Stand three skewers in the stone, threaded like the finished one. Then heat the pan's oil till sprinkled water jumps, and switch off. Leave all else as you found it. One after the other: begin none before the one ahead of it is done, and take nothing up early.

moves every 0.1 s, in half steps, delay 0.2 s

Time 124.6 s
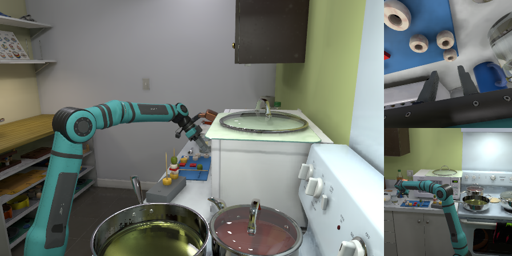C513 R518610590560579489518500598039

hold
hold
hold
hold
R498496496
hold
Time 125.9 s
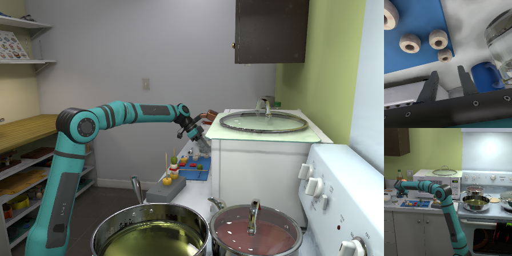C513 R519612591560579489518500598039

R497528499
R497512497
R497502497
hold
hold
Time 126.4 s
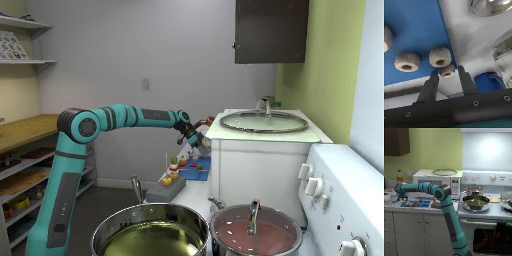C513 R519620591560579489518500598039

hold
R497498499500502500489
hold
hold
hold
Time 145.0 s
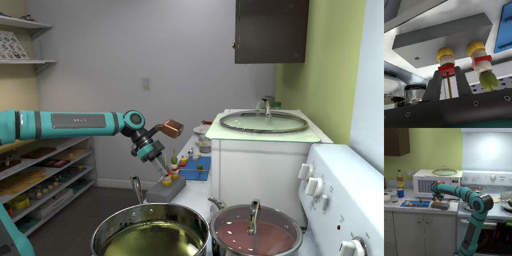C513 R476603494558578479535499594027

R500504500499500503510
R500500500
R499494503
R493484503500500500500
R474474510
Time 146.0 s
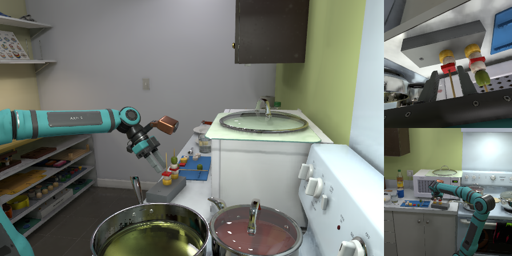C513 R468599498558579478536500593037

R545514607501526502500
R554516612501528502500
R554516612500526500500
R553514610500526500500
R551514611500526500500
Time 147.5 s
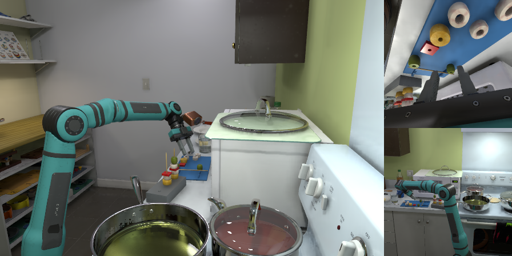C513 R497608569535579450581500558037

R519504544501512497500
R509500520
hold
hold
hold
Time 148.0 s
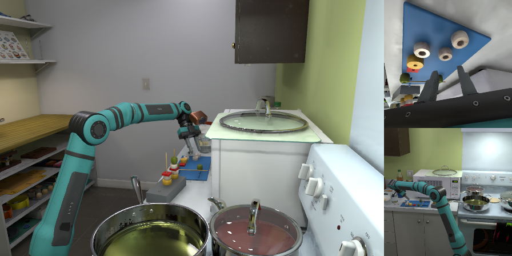C513 R503610581530579447587500549037

hold
hold
R498496496
R498494496
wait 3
R497510499
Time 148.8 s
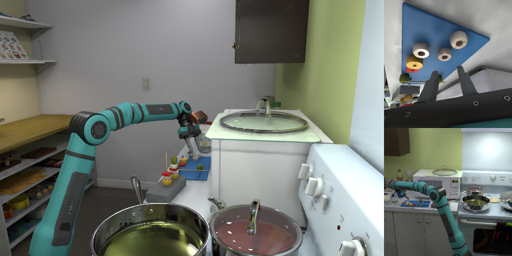C513 R503610581530579447587500549037

R497522497
R497538497
R497544497
R497540499
R497530499
hold
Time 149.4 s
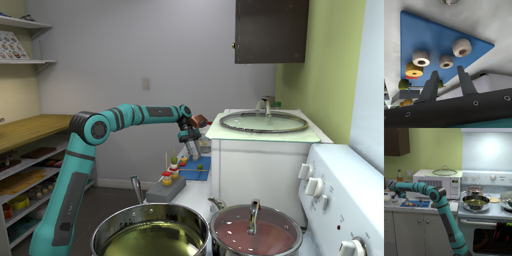C513 R503616581531579447587500549037

hold
hold
R499498498500500500490
hold
hold
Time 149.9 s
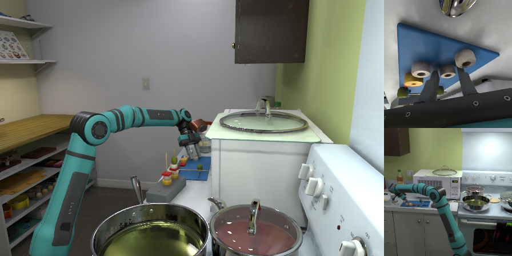C513 R503620581531579447587500549037

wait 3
R497486497
R497472497
R496446491500498500500
R493430479500496500500
R485426452500488500500
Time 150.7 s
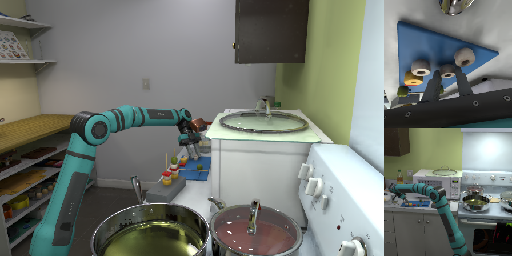C513 R503617581530579446587500549028

R475434424500482500500
R469440400500476500500
R466444393500472500500
R467448390500472500500
R465448391502472499500
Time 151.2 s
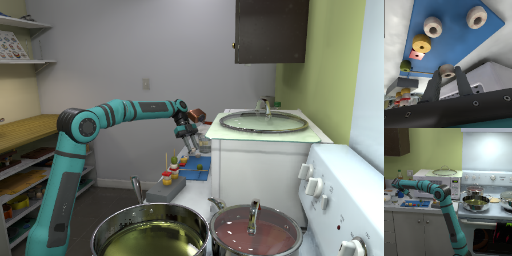C513 R499603567536579450581500559028

R465448391502472499500
R464446389500472500500
R464448389499472498500
R465448391499472498500
R465448391500472500500
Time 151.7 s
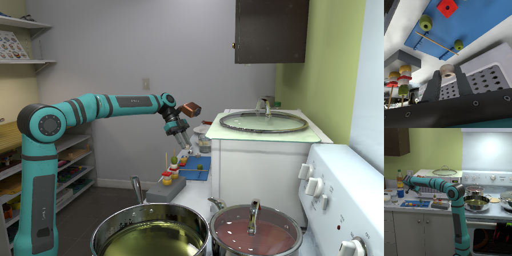C513 R492592543546579460565500576028

R465448391500472500500
R465448391500472500500
R463448392500474500500
R465452395500476500500
R467460401502478499500
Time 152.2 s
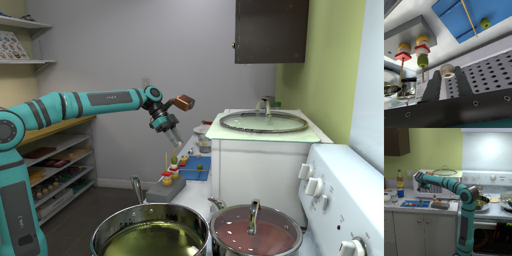C513 R485582521553579470549500587028

R469474411501484497500
R472486423
R478496440
R485500456498500501500
R489500476
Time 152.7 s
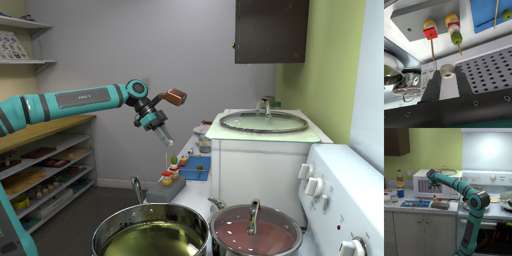C513 R478575498558579479535499594028

hold
hold
hold
hold
hold
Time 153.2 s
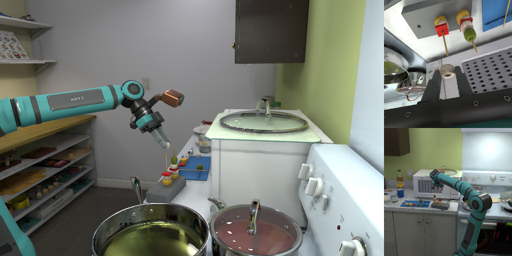C513 R477575494557579478535500594028

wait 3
R498508505
R499518507
R500526509
R499526507
R497524503
R498522501
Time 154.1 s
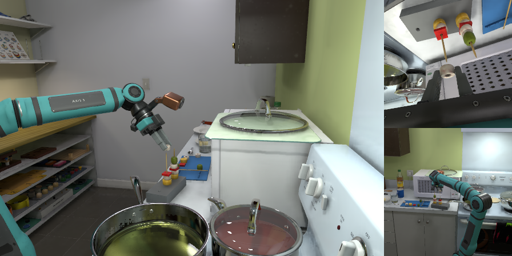C513 R477579495557579478535500594028

R497530497
R497542497
R497558497
R497566497
R496568495
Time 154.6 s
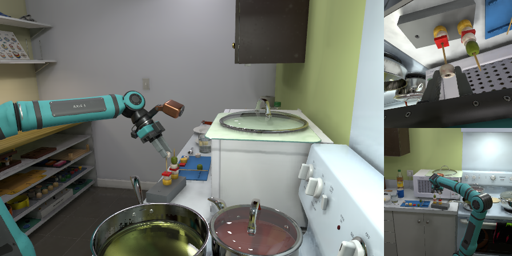C513 R477588495557579478535500594028

R496560495
R497544497
R497528499
R498514501
hold
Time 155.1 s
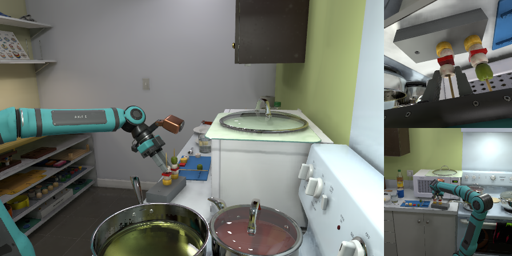C513 R476600495557579478535500594028

hold
R497500499500500500507
hold
R497496499
R496486502
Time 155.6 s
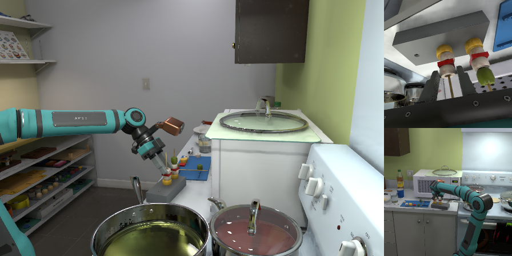C513 R476601495557579478535500594035

R491476504
R472468510
R453466517
R439474529502502499500
R442484541500506500500
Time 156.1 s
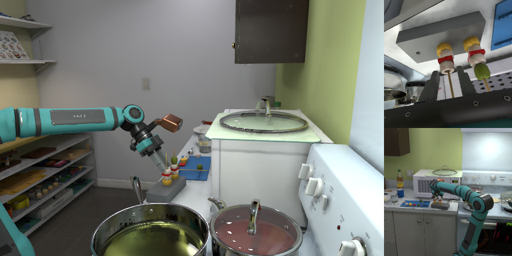C513 R472596496557579478535500594035

R470504566500518500500
R504520588500530500500
R531532604501540502500
R538534610501544502500
R538532610501544502500
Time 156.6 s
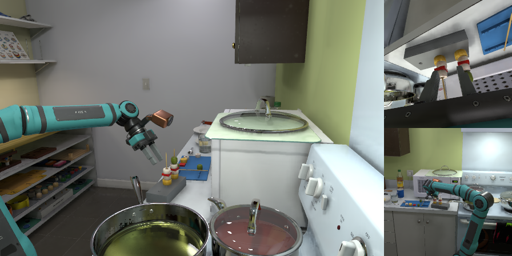C513 R467597509555579472547499589035

R535532609500542500500
R535532609500542500500
R534532607500542500500
R534530601500540500500
R529526590498536501500
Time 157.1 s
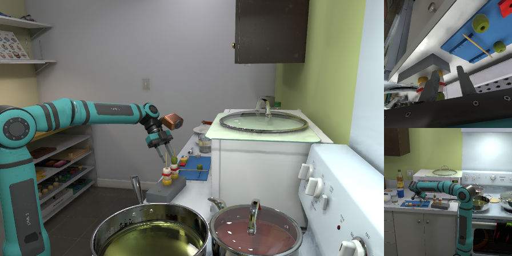C513 R476605536540579454576499565035

R520518565500526500500
R512510543500518500500
R504502520
hold
hold
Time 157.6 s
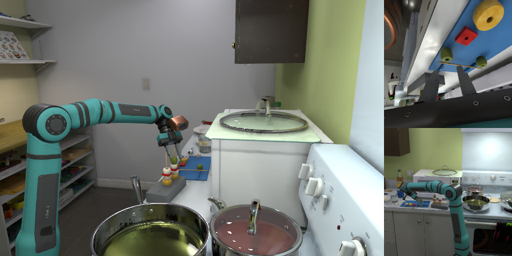C513 R481610551531579446587500549035

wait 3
R498498496
hold
R498496496
hold
hold
R499510498
R498522496
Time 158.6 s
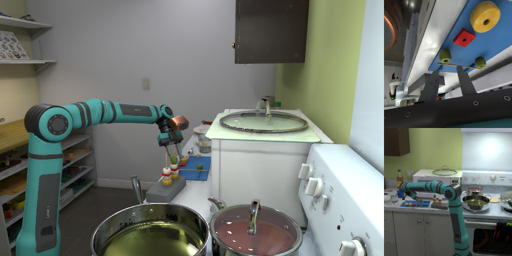C513 R481610551531579446587500549035

R498538496
R498542496
R499538498
R499528498
hold
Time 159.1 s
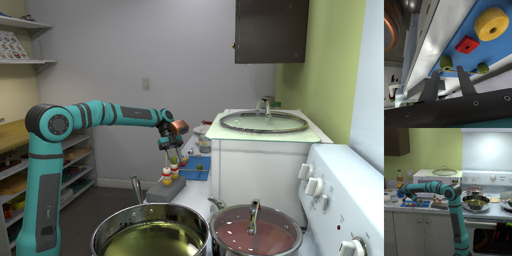C513 R481616550531579446587500549035

hold
hold
R497498499500500500487
hold
hold
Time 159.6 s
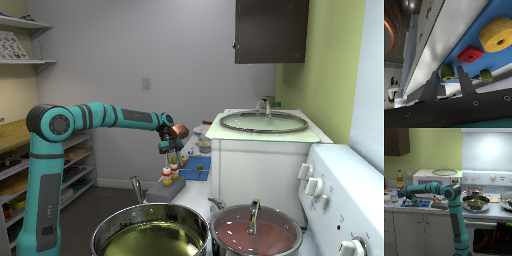C513 R481619550531579446587500549035

hold
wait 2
R498486496
R498470496
R498444490500498500500
R498426481500492500500
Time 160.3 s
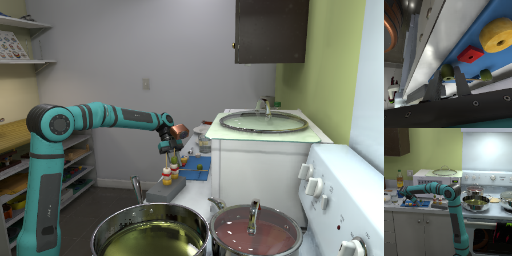C513 R481619550531579446587500549025

R496416456500482500500
R494414428502470499500
R492416407502462499500
R490418399502458499500
R490420399499456498500
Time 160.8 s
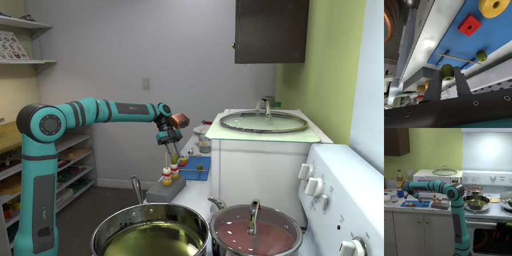C513 R481604544535579449582500557025

R490420399499456498500
R490420399499456498500
R491420401500456500500
R489424402500458500500
R489432406501464497500
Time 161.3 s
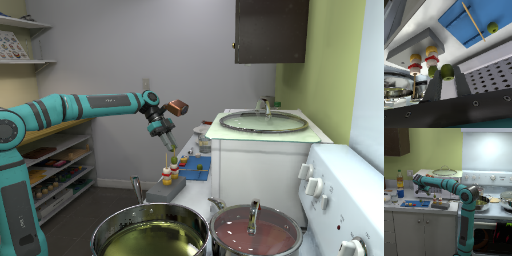C513 R480585520551579466555500583025

R489454411501474497500
R490474419499484498500
R491492436
R492498453
R493500475
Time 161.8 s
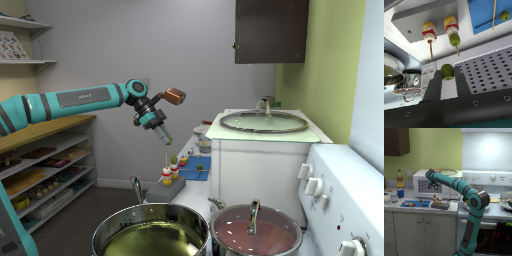C513 R478574500557579478535500594025

hold
hold
hold
hold
hold
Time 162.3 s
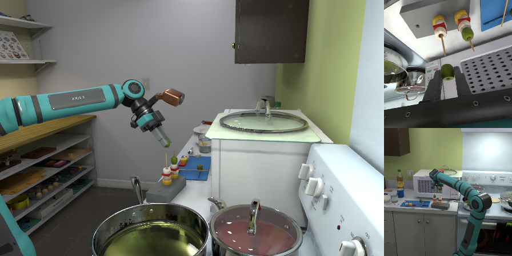C513 R477575495558579478535500594025

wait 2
R496510502
R495520502
R495528502
R496526502
R498526501
R498524501
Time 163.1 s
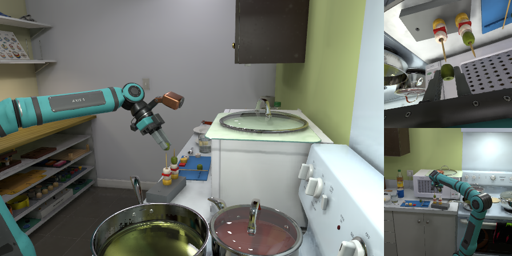C513 R477579496558579478535500594025

R497522499
R497518499
R497512499
hold
hold
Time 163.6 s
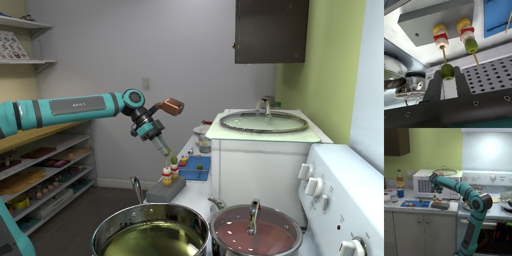C513 R477584496558579478535500594025

hold
R497506499
R499516498
R498534496
R498548495
R496550495
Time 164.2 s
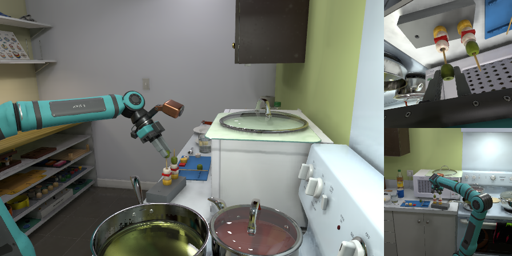C513 R477586495558579478535500594025

R496542495
R497530497
R497522499
R498512501
hold
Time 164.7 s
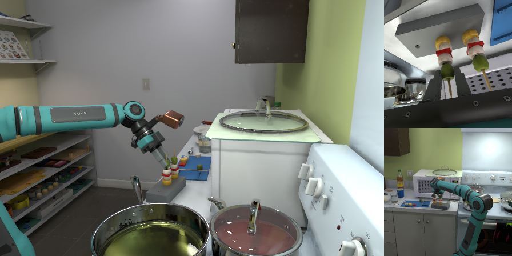C513 R476595495558579478535500594025

hold
hold
R497498499500500500507
hold
hold
hold
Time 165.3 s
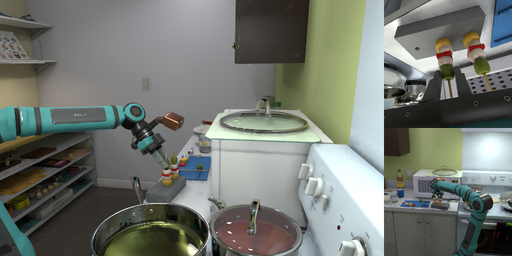C513 R476596495558579478535500594032

R498492501
R496482502
R483474505
R464468512
R446468522
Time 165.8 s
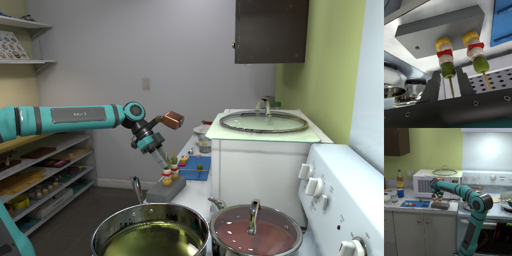C513 R476594495557579478535500594032

R437474530
R458482547502496499500
R497490571501492497500
R537498593499488498500
R558504606498486496500
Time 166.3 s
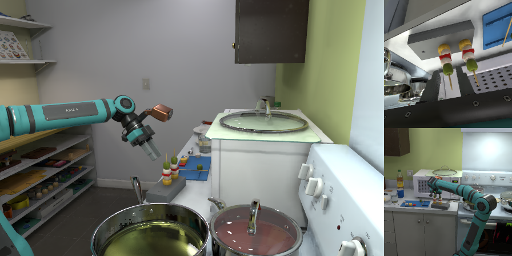C513 R466589503559578480533499594032

R560512607498484496500
R559524603499482494500
R555540598499482494500
R555554594499484494500
R548564584500486496500
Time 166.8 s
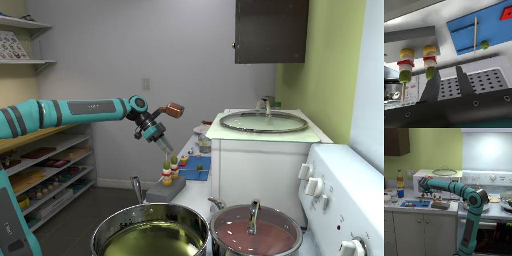C513 R478592524563576485523500597032

R541568572501490497500
R528558553501492497500
R517542534
R510524517
hold
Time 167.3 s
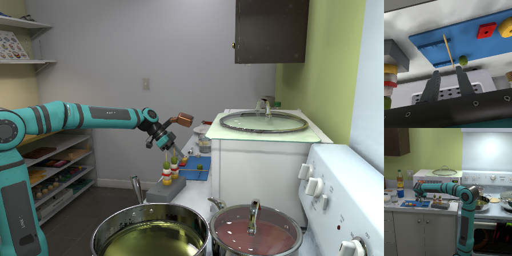C513 R489607542566575490514500599032

hold
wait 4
R498496496
hold
hold
hold
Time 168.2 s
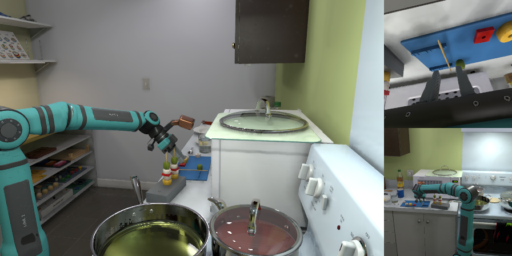C513 R489608543566575491514500599032

R499506498500500500482
R498516496
R498526496
R497530497
R497532497
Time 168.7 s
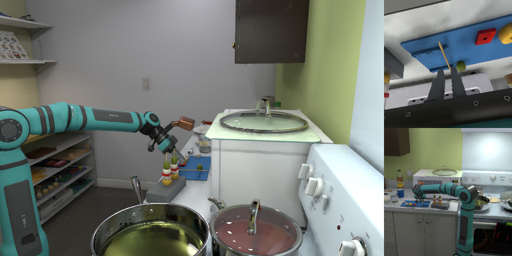C513 R489611542566575490514500599014

R497532499
R497528499
R497522499
hold
R498504496
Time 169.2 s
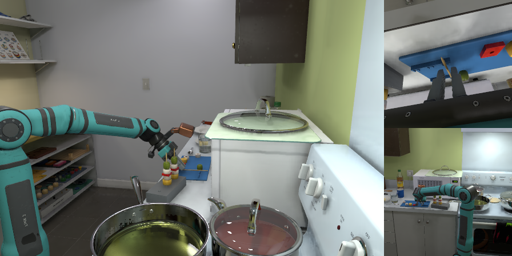C513 R489618542566575490514500599014

hold
hold
hold
R497498499502500499486
hold
hold
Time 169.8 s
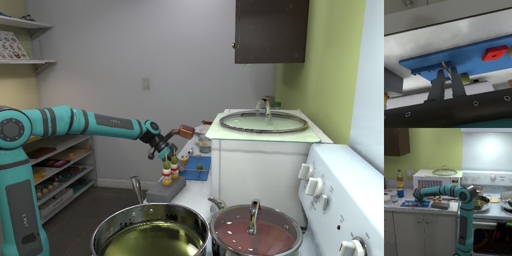C513 R489619542566575490514500599014

hold
R499494498
R499484498
R497468499
R494446496498498501500
R486430493495494502500
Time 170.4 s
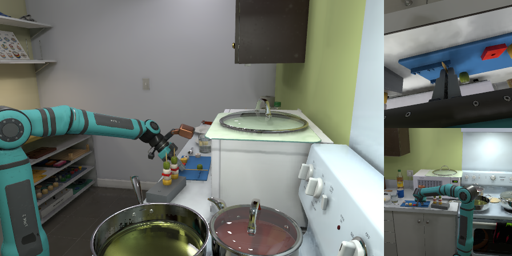C513 R489617542566575491514499599003

R472432486487486506500
R458448479481478511500
R447462473473472514500
R443470471472470517500
R441470471472470517500
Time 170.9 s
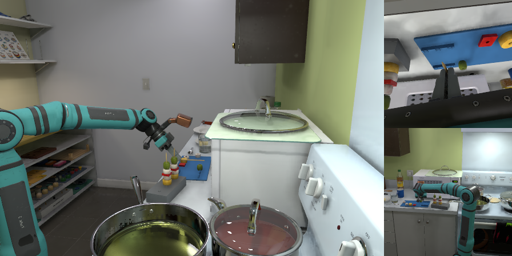C513 R483605539563577490502511599003

R441472471472470517500
R441470471472470515500
R441470470472470515500
R441470470472472517500
R441470470472472517500
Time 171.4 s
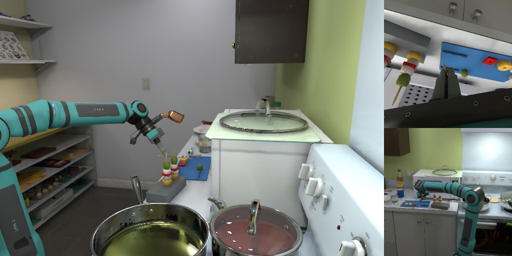C513 R470599533556582487476531592003

R441472471471470517500
R441470471471470517500
R442470469472470517500
R442470469472472517500
R447472469472470515500
